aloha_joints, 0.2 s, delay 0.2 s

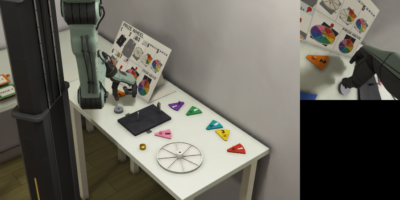R joints -109 6 84 -36 -81 77, 34 486 60, 0 0 -100, 82 58 0, 42, tips 20 14 149, 20 98 150, 8 52 90, -13 48 80. Torso joints 811. Base. Camera 735 -1331 1367, -25 79 -56, 95 30 0
[-1.900, 0.104, 1.473, -0.628, -1.405, 1.338, 0.36, 0.020, 0.014, 0.149, 0.020, 0.098, 0.150, 0.008, 0.052, 0.090, -0.013, 0.048, 0.080, 0.811, 0.000, 0.000, 0.000]

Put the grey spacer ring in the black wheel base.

[-1.975, 0.065, 1.487, -0.644, -1.501, 1.508, 0.36, 0.020, 0.014, 0.149, 0.020, 0.098, 0.150, 0.008, 0.052, 0.090, -0.014, 0.048, 0.080, 0.811, 0.000, 0.000, 0.000]
